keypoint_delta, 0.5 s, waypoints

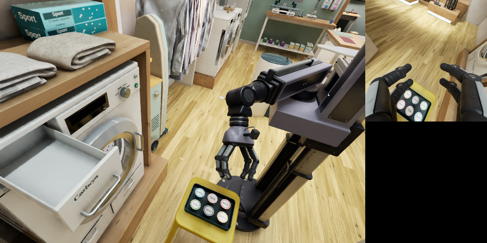R 216 471 320, -3 65 -76, -97 -20 -14, 58, tips 18 -37 147, 18 37 146, -18 37 146, -18 -37 147. Camera 1529, 7 65 76, 99 -11 0

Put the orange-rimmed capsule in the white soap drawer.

R523505515569491535566522499t500500500i500500500m500500500r500500500
